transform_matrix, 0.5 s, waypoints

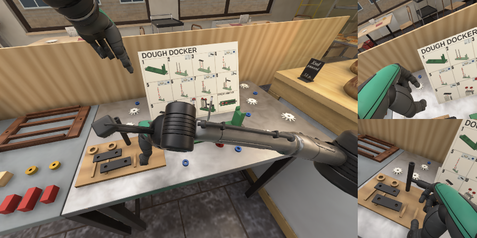R 400 163 93, -18 37 -91, 92 40 -1, 24, tips 16 20 106, 16 74 108, 6 44 74, -10 40 66, -21 40 59. L 547 203 282, 13 -23 -97, -87 -49 0, 17, tips 15 -25 124, 15 -70 126, 6 -43 74, -10 -40 66, -21 -39 59. Base. Head 8 28. Camera 211 13 412, 71 12 -69, 13 -99 -4
right matrix: -0.363 0.915 -0.175 0.400 0.838 0.403 0.367 0.163 0.407 -0.014 -0.913 0.093; gripper: 0.024; thumb: 0.016 0.020 0.106; index: 0.016 0.074 0.108; middle: 0.006 0.044 0.074; ring: -0.010 0.040 0.066; little: -0.021 0.040 0.059
left matrix: 0.476 -0.869 0.131 0.547 -0.840 -0.494 -0.226 0.203 0.261 -0.002 -0.965 0.282; gripper: 0.017; thumb: 0.015 -0.025 0.124; index: 0.015 -0.070 0.126; middle: 0.006 -0.043 0.074; ring: -0.010 -0.040 0.066; little: -0.021 -0.039 0.059
base: 0.000 0.000 0.000
head: 0.140 0.484

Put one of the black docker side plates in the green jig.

right matrix: -0.435 0.876 -0.206 0.391 0.781 0.481 0.398 0.222 0.448 0.012 -0.894 0.045; gripper: 0.025; thumb: 0.016 0.019 0.106; little: -0.021 0.039 0.060
left matrix: 0.476 -0.870 0.130 0.547 -0.840 -0.494 -0.226 0.203 0.261 -0.002 -0.965 0.282; thumb: 0.015 -0.024 0.124; index: 0.015 -0.069 0.126; ring: -0.010 -0.040 0.065
